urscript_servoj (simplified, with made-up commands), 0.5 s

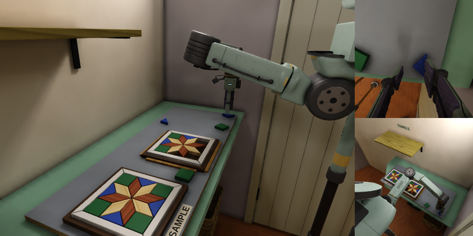R joints -5 106 93 109 75 82 -108, 534 -359 824, 0 1 -100, 11 -99 -1, 40. Torso joints 596. Base. Camera 371 670 1164, 36 -86 -37, -92 -39 2
servoj([-0.0926, 1.8559, 1.6309, 1.8969, 1.3148, 1.4315, -1.8916])
rq_move(170)
set_torso([0.596])
set_base([0.000, 0.000, 0.0000])

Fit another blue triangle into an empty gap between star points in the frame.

servoj([-0.0549, 1.8488, 1.6416, 1.8739, 1.3257, 1.4208, -1.9082])
set_base([0.000, 0.000, 0.0001])
